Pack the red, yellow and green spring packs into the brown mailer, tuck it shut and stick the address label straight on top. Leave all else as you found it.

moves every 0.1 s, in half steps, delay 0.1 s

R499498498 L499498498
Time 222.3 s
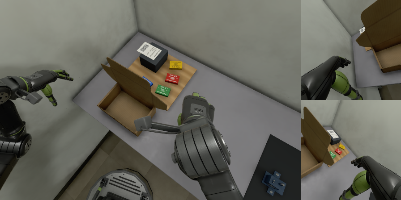C568 R519605281500600500531500595096t515488623i521606624m504606625r487607622l472604602e544601204 L404623317500600500470500405096t515512623i521394624m504394625r487393622l472396602e361635265

R511498494500502500500 L506500494502500499500e496500500
R529496487500504500500 L516502487504502498500e487500498
R558496476500512500500 L529506478510504497500e477502494
R582496468500518500500 L544510468518506495500e472506490
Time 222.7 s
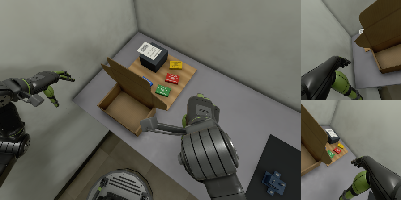C568 R523605279500600499533501595096t515488623i521606624m504606625r487607622l472604602e545601203 L407624315501600502469502405096t515512623i521394624m504394625r487393622l472396602e360635265

R599496461500524500500 L555514462523508492500e471512488
R606494460502528499500 L558514460527510490500e483522484
R604494461502530499500 L557516458524510490500e500532482
R602494462500528500500 L556516461522508491500
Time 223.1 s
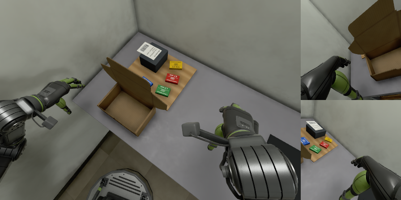C568 R545605272500600500550500587096t515488623i521606624m504606625r487607622l472604602e550601193 L419627308507598520463521409096t515512623i521394624m504394625r487393622l472396602e355638262

R585496469500520500500 L547512469519506492500
R562496476501512497500 L533508478512504496500
R535496486501506497500 L518504486505502497500
hold
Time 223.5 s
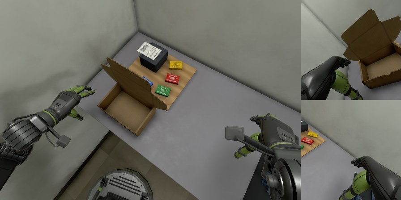C568 R562604266500600500561500579096t515488623i521606624m504606625r487607622l472604602e553601185 L428630303511595530461532414096t515512623i521394624m504394625r487393622l472396602e357644259

hold
R495496498
hold
hold
R495494496 L496498497
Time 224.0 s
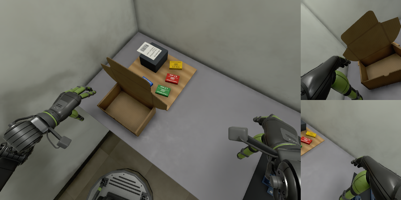C568 R563604266500600500561500579096t515488623i521606624m504606625r487607622l472604602e553600184 L429630303512594530461533414096t515512623i521394624m504394625r487393622l472396602e358644259

hold
hold
hold
L497496499
R497498499
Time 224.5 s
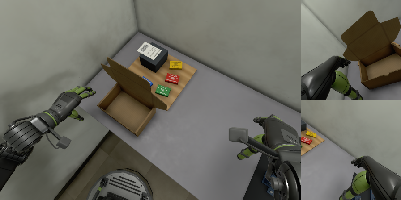C568 R563604265500600500561500579096t515488623i521606624m504606625r487607622l472604602e553600184 L429630303512595530461533414096t515512623i521394624m504394625r487393622l472396602e358644259

R497500499502502504500
R498504501505502509500
R498506501507502512500
R499508503509504518500
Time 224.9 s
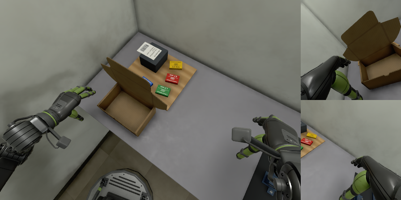C568 R562604266497600502562500579096t515488623i521606624m504606625r487607622l472604602e553601184 L428630303512595530461533414096t515512623i521394624m504394625r487393622l472396602e358644259

R501510502512506523500
R501510502517508527500
R504508503520508533500
R505506502522510538500
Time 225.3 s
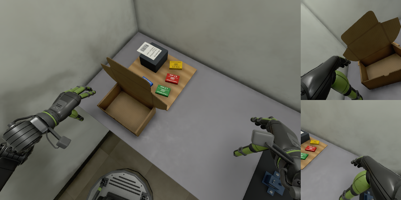C568 R562607267478597513565505576096t515488623i521606624m504606625r487607622l472604602e554603181 L429630303512595530461533414096t515512623i521394624m504394625r487393622l472396602e358644259

R509502500524514542500
R514494497526518545500
R520484494531522549500
R519472497535524554500
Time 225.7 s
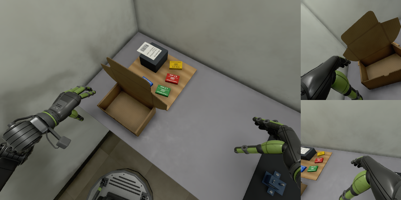C568 R564607268455584530570512571096t515488623i521606624m504606625r487607622l472604602e555607174 L429630303512595530461533414096t515512623i521394624m504394625r487393622l472396602e358644259

R504458512540520554500
R475450534540512549500e500510487
R444448552537506544500e499506498
R428446556535502545500e499504503 L496500500
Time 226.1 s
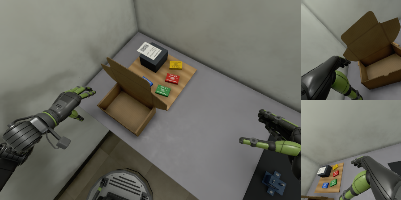C568 R562597274432545558572523566096t515488623i521606624m504606625r487607622l472604602e555610167 L429630302512594530461533414096t515512623i521394624m504394625r487393622l472396602e357644259

R422444550535500549500e499504503
R425444542534500556500e499504503
R429446533531500563500e499504503
R437450526528498569500e499504503
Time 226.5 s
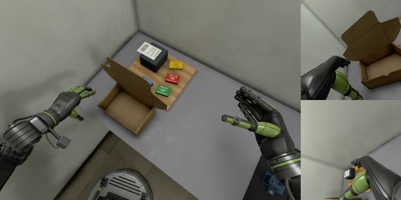C568 R548585283424507564563530571096t515488623i521606624m504606625r487607622l472604602e555611168 L428630303512595530461533414096t515512623i521394624m504394625r487393622l472396602e357644259

R445452520526498575500e499504503
R457458516521498579500e499504503
R470468511517500584500e499504503
R483480507514500587500e499504503
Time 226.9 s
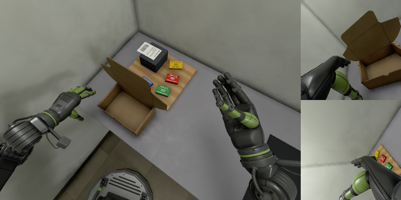C568 R536573289438450560537548579096t515488623i521606624m504606625r487607622l472604602e555611169 L428630303512595530461533414096t515512623i521394624m504394625r487393622l472396602e357644259

R496494502511502589500e499504503
R510508502509504590500e499502507
R526510502509508590500e498506510
R547490500515516589500e497502524
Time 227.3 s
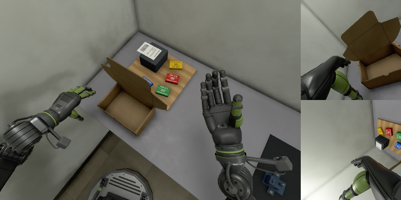C568 R538572290478421557508557582096t515488623i521606624m504606625r487607622l472604602e555612169 L428630303512594530461533414096t515512623i521394624m504394625r487393622l472396602e357644259

R572470500518524585500e496496536
R583464499521530582500e495490546
R580476498517532579500e493486551
R567494494511532576500e491482552
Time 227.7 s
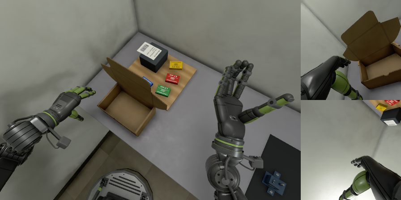C568 R555568290539420545488544589096t515488623i521606624m504606625r487607622l472604602e554611176 L428630303512595530461533414096t515512623i521394624m504394625r487393622l472396602e357644259

R553512493505532574500e490480550
R536524490499530571500e488480549
R523534483495530568500e487476548
R522540473494530571500e491474534
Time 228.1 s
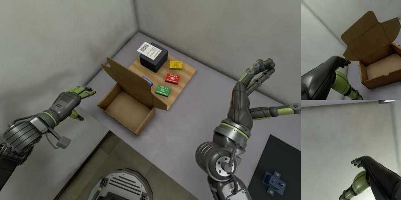C568 R569573288587458525489534593096t515488623i521606624m504606625r487607622l472604602e552607186 L428630303512594530461533414096t515512623i521394624m504394625r487393622l472396602e357644259

R530546455497534576500e495476521
R538550439505538583500e496480514
R534556439514534587500e500492500
R520564453523528587500e503498494
